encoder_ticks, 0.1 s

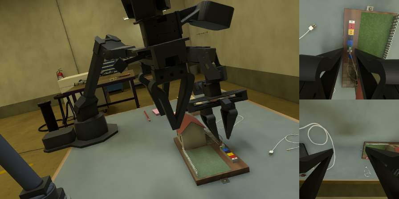R joints 61 10 81 -1 88 62, 264 -111 1007, 2 1 -100, 2 100 1, 66. L joints 46 41 60 7 75 130, 423 55 856, -3 -13 -99, -100 9 2, 22. Camera 196 -403 1109, 14 96 -24, 96 -20 -22
2740,2158,2968,2037,3054,2752,66,2576,2513,2733,2126,2897,3527,22

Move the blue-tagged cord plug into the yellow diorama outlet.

2740,2158,2968,2037,3054,2752,66,2579,2513,2754,2125,2868,3522,22
